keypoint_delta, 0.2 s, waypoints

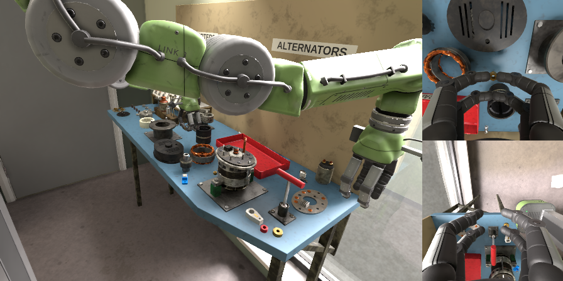R 328 305 408, 0 100 0, -81 0 -59, 31, tips 18 -23 146, 18 23 147, -18 23 147, -18 -23 147. L -77 412 958, 0 100 -1, -56 1 83, 7, tips 18 12 131, 18 -11 130, -18 -6 129, -18 6 129. Base. Camera 500, 2 43 90, 100 -4 0

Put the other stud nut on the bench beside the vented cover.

R501500500495500497503500502t500500500i500500500m500500500r500499500 L497552505504501497497501509t500495498i500509495m500506496r500494496 B500500500
